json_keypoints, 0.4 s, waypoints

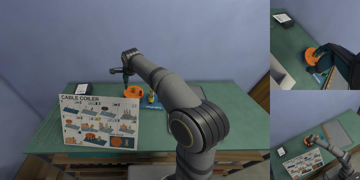R 503 199 274, -14 8 -99, 99 7 -14, 46, tips 13 11 105, 18 70 105, 3 69 105. Base. Camera 23 158 674, 74 -1 -67, -2 -100 0
{"arm": {"points": [520.4, 189.5, 392.6, 470.7, 196.3, 278.7, 536.0, 200.8, 269.6], "thumb": [12.6, 10.9, 104.5], "index": [17.7, 70.3, 105.4], "middle": [3.4, 68.7, 105.2]}, "base": [0.0, 0.0, 0.000]}

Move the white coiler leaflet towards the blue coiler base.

{"arm": {"points": [485.4, 326.4, 414.8, 417.4, 332.1, 310.9, 479.3, 328.0, 290.6], "thumb": [12.6, 10.5, 104.5], "index": [17.7, 67.6, 105.3], "middle": [3.4, 68.9, 105.2]}, "base": [0.0, 0.2, 0.000]}
